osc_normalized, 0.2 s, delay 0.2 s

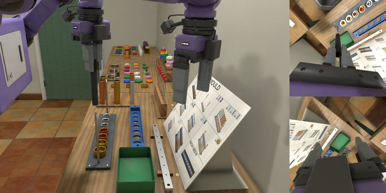R 601 -349 329, 0 0 -100, -77 -64 0, 94. L 383 -148 341, 0 0 -100, 79 61 0, 16. Base. Camera 408 -809 498, 17 92 -35, 98 -18 2

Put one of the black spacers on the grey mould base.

[0.000, 0.000, 0.000, 0.000, 0.000, 0.000, -1.00, 0.000, 0.002, -0.108, 0.000, 0.000, 0.000, 0.83, 0.000, 0.000, 0.000]
